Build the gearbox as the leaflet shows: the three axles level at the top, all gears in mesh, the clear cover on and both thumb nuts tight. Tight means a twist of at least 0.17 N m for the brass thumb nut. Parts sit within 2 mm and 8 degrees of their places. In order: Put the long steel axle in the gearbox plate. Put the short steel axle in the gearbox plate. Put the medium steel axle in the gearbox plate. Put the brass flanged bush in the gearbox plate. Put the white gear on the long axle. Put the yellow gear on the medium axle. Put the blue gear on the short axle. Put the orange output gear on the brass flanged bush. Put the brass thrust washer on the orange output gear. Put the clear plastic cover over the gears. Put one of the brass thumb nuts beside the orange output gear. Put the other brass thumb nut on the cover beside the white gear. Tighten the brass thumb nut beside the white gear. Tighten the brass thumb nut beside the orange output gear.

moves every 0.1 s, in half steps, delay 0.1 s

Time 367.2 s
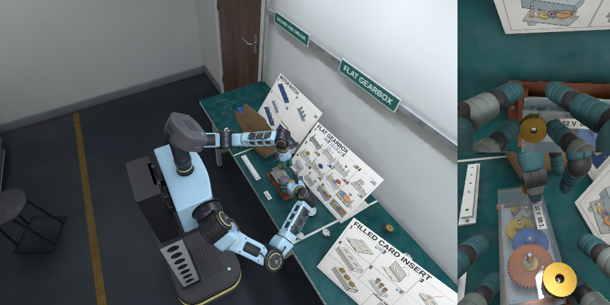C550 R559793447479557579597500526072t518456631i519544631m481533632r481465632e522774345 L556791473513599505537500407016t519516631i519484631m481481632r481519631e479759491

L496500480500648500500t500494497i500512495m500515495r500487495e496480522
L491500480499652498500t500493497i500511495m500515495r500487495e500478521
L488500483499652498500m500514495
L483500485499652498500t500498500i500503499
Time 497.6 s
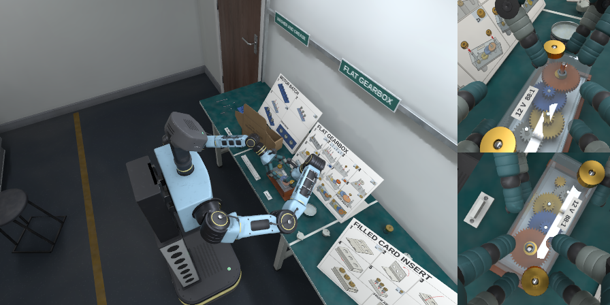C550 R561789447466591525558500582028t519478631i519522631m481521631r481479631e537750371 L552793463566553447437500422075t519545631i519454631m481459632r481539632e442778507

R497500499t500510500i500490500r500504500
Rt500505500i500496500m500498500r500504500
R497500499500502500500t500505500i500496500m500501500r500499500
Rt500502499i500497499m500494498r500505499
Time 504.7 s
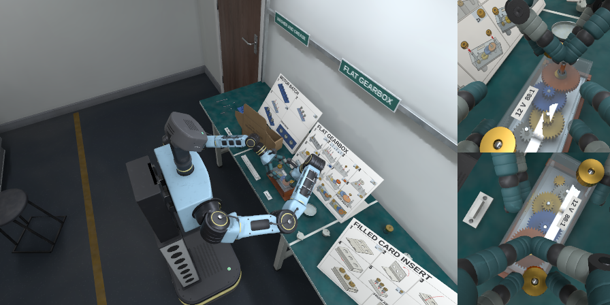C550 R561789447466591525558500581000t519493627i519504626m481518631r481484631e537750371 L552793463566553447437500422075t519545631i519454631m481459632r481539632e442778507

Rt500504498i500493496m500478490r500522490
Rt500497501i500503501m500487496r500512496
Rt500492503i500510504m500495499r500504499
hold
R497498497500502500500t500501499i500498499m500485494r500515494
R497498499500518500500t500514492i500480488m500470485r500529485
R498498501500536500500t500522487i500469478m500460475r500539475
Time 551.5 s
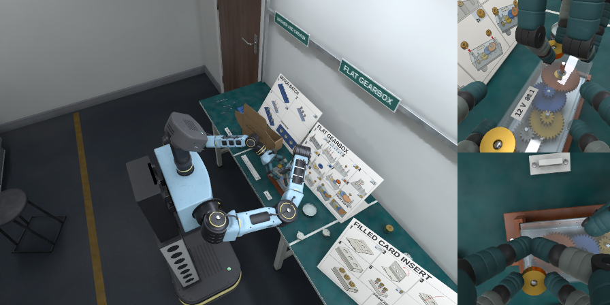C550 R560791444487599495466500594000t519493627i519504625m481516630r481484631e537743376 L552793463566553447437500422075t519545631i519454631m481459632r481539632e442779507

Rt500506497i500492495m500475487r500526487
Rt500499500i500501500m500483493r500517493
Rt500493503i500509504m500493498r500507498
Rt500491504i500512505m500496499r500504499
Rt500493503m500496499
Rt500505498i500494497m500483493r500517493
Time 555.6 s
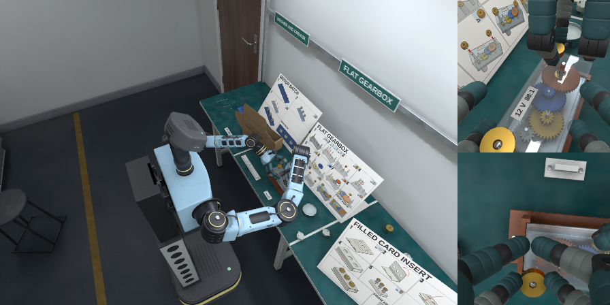C550 R560791443488599493453500588008t519486629i519510628m481517631r481482631e538742376 L552793463566553447437500422075t519545631i519454631m481459632r481539632e442778507

R496500501500534500500t500517492i500477487m500467483r500531484
R496500501500534500500t500523488i500469480m500460475r500539476
R496498501500532500500t500516491i500477484
R496498501500532500500t500510495i500486492m500467481r500532483
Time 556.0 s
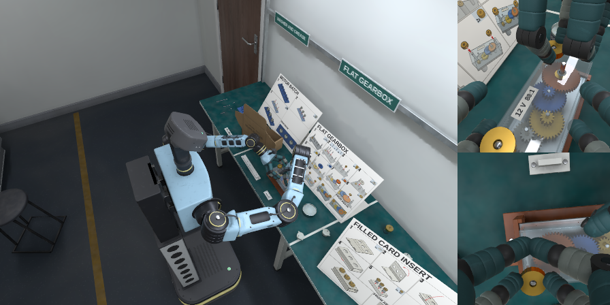C550 R560791444487599495468500595000t519493626i519503624m481516631r481483631e537743376 L552793463566553447437500422075t519545631i519454631m481459632r481539632e442778507

R499498503500532500500t500503499i500495497m500475488r500523489
R499498503502534499500t500497502i500503502m500484494r500514495
R499500503501530497500t500491504i500513505m500494498r500504499
Rm500494498r500504499
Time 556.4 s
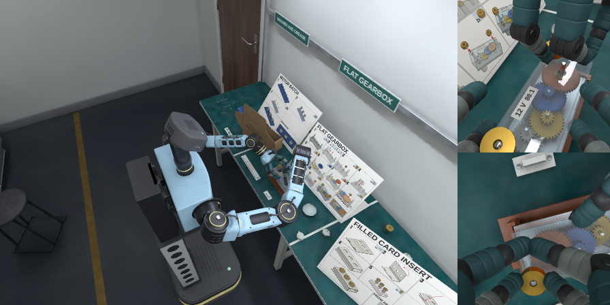C550 R560791445486599498484500599000t519491627i519504625m481516631r481483631e537743376 L552793463566553447437500422075t519545631i519454631m481459632r481539632e442778507

R497500499500510500500t500498501i500504502m500489496r500509497
Rt500512494i500484492m500474487r500525489
Rt500522488i500470481m500462476r500537478
Rt500520489i500472481m500460474r500538476
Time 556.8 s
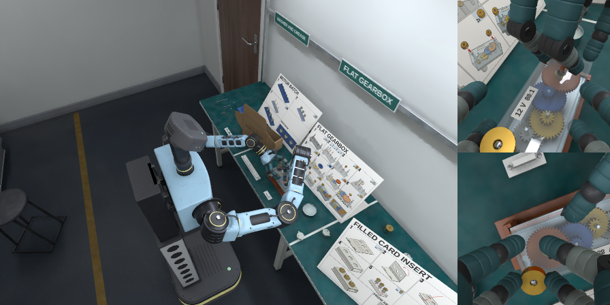C550 R560791445486599499493500600005t519488629i519509627m481517631r481483631e537744375 L552793463566553447437500422075t519545631i519454631m481459632r481539632e442778507

Rt500512493i500481488m500463477r500535479
Rt500506497i500490494m500470484r500527486
Rt500499500i500499499m500479491r500519492
Rt500493503i500508503m500489496r500509497
Rt500491504i500513505m500494498r500504499
Rt500494503i500510504m500492498r500506498
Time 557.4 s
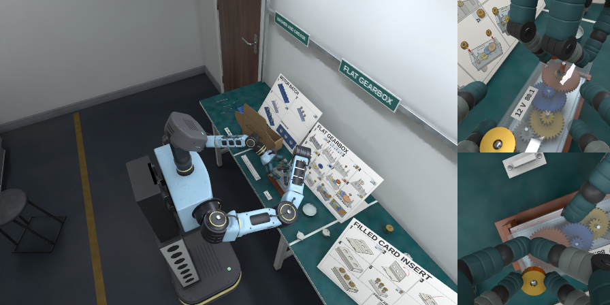C550 R560791445486599499493500600000t519490627i519505625m481516631r481483631e537744375 L552793463566553447437500422075t519545631i519454631m481459632r481539632e442778507

Rt500508497i500491496m500477490r500522491
Rt500520490i500473484m500464479r500535481
Rt500522488i500470480m500460474r500538476
Rt500514491i500479485
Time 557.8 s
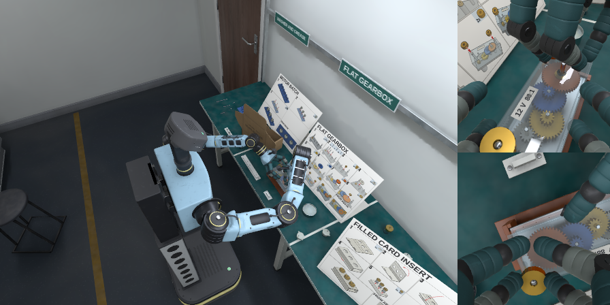C550 R560791445486599499493500600000t519493627i519504625m481516631r481483631e537744375 L552793463566553447437500422075t519545631i519454631m481459632r481539632e442778507

Rt500509495i500486491m500466480r500532482
Rt500503499i500494497m500474487r500524489
Rt500497501i500503501m500483493r500515494
Rt500491503i500512505m500493497r500505498
Rt500491503i500513505m500494498r500504499
Rt500498501i500504502m500487495r500511496
Rt500512495i500484492m500472487r500526488
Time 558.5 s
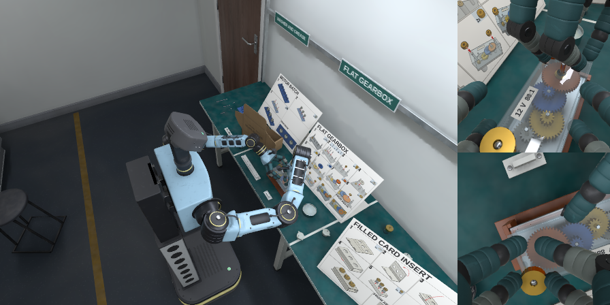C550 R559791445486599499493500600009t519485629i519511628m481517631r481482631e537744375 L552793463566553447437500422075t519545631i519454631m481459632r481539632e442778507

Rt500523488i500469480m500461475r500538477
Ri500472481m500460474r500538476
Rt500511494i500483489m500464478r500535480
Rt500505497i500491495m500471485r500527486
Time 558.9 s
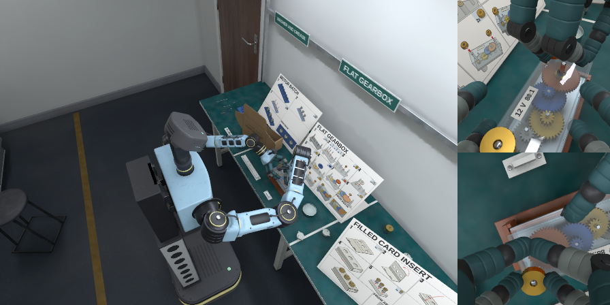C550 R559791445486599499493500600000t519492626i519503624m481516631r481483631e537744375 L552793463566553447437500422075t519545631i519454631m481459632r481539632e442778507

Rt500499501i500500501m500480492r500518493
Rt500493503i500509504m500490496r500508497
Rt500491504i500513505m500494498r500504499
hold
Rt500506498i500493497m500479492r500519493
Rt500518491i500475486m500466481r500532483
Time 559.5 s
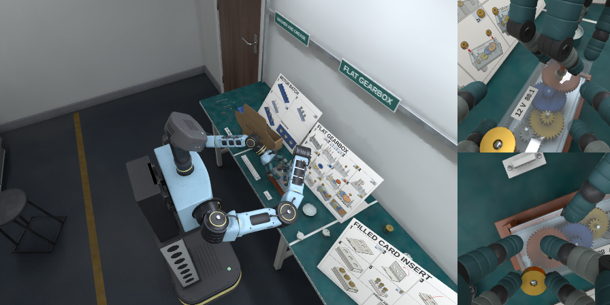C550 R559791445486599499493500600014t519484630i519514629m481517631r481482631e537744375 L552793463566553447437500422075t519545631i519454631m481459632r481539632e442778507

Rt500523487i500468479m500460474r500538476
Rt500515491i500478484r500538476
Rt500508496i500487492m500467482r500531483
Rt500502500i500496498m500476489r500522490
Rt500496502i500505502m500485494r500513495
Rt500490504i500513505m500494498r500504499
Ri500512505
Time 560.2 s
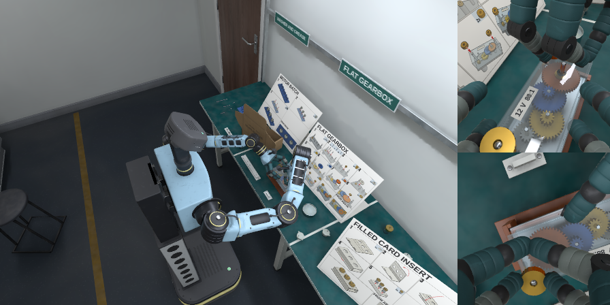C550 R559791445486599499493500600000t519491627i519504625m481516631r481483631e537744375 L552793463566553447437500422075t519545631i519454631m481459632r481539632e442778507

Rt500499500i500502501m500487495r500511496
Rt500513494i500482492m500472487r500526488
Rt500523488i500469480m500461475r500538477
Rt500519489i500473481m500460474r500538476
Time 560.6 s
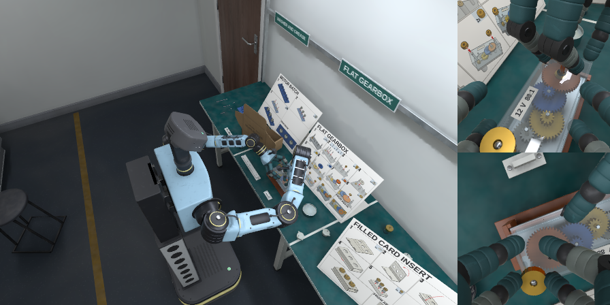C550 R559791445486599499493500600005t519488628i519509627m481516631r481482631e537744375 L552793463566553447437500422075t519545631i519454631m481459632r481539632e442778507

Rt500512494i500483489m500464478r500535480
Rt500506497i500491495m500471485r500527486
Rt500503499i500495497m500475488r500524489 Lm500509500r500491500
Rt500496501i500504501m500484493r500515494 Lm500501500r500499500
Rt500486504i500517505m500499498r500502499 Lt500502500i500498500m500498500r500502500
Rt500482505i500523506m500506500r500495500 Lm500497500r500503500
R497498499t500486503i500519505m500506500r500494500 Lt500501500m500499500
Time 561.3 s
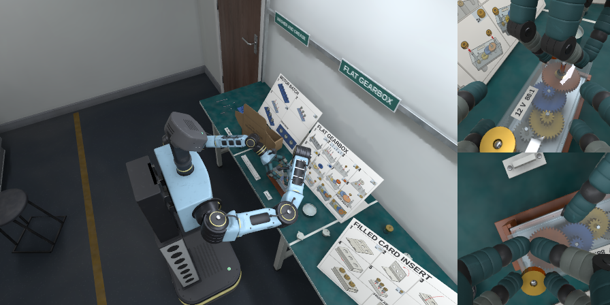C550 R559791445486599499493500600011t519484629i519511627m481518631r481482631e537744375 L552793463566553447437500422076t519546631i519454631m481456632r481540632e442778507

R497498499t500494501m500506500
Ri500503501
Rt500501500m500501500r500499500
R497494499t500502500r500501500 L497494499m500502500
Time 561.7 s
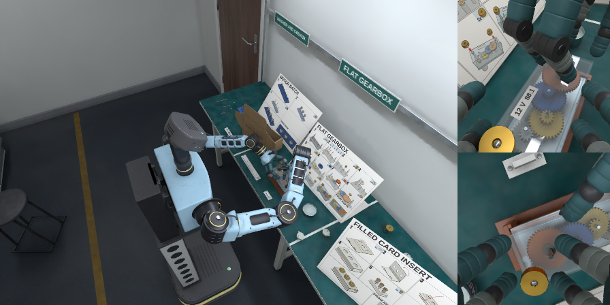C550 R559791445486599499493500600034t519474631i519525630m481523631r481477631e537744375 L552793463566553447438500422078t519547631i519453631m481455632r481542632e442779507

R497486499i500499500m500499500 L497482499
R496472493 L495462497
R488454483i500499500 L489434493m500502500
R475442462t500501500e514480458 L469418489503498503500m500498500r500505500
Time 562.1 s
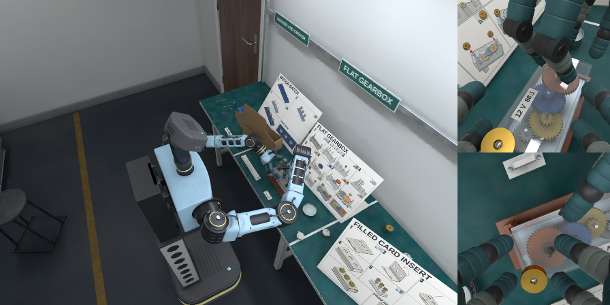C550 R559788445486599499493500600032t519476631i519524631m481523631r481478631e538743374 L552790463567553447438500421078t519547631i519453631m481456632r481542632e442778508

R454436426i500498500e523462413 L428420483506498505500t500501500m500497500r500505499
R432440391e522462376 L386434485506496506500m500496500r500505499
R414452368e512466352 L358456496504494505500
R411468364e499472358 L358474507504494505500
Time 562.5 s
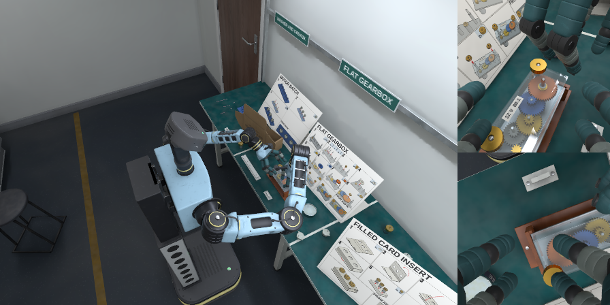C550 R554780437487599500493499600030t519477631i519523631m481523631r481478631e541739364 L544779462567555450439500420079t519547631i519453631m481454632r481546632e438775511

R423480382e490476375 L380488513501494504500
R442490409e487488412 L413496511
R464496444e491494451 L449500505
hold
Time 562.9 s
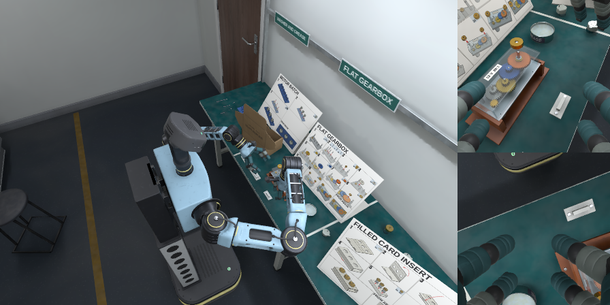C550 R542776417488599500493499600029t519477631i519522631m481523631r481478631e540735341 L523776463568557453443500418079t519548631i519453631m481452632r481548631e419770518

hold
hold
hold
hold
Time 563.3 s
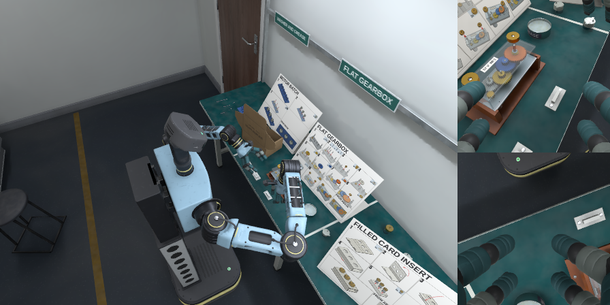C550 R540776415486599499493500600029t519477631i519522631m481523631r481478631e539735340 L522776463567557453443500418079t519548631i519453631m481452632r481548631e418770518

hold
hold
hold
hold
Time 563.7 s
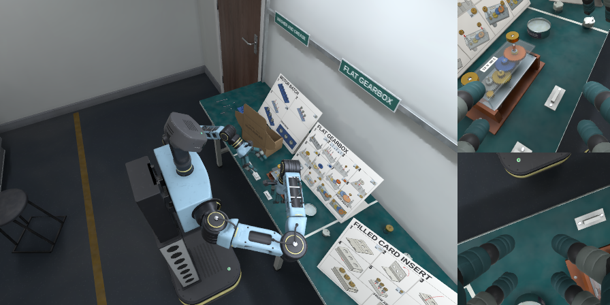C550 R540776414486599499493500600029t519477631i519522631m481523631r481478631e539735340 L521776463567557453443500418079t519548631i519453631m481452632r481548631e418770518

hold
hold
hold
hold
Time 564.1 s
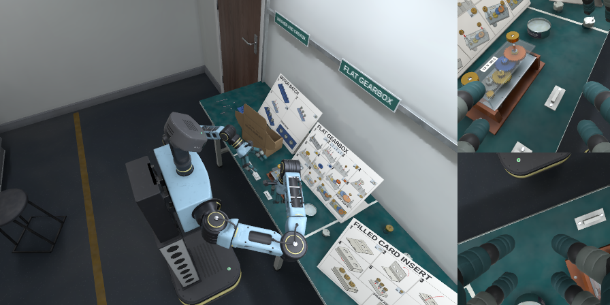C550 R540776415486599499493500600029t519477631i519522631m481523631r481478631e539735340 L521776463567557453443500418079t519548631i519453631m481452632r481548631e418770518

done
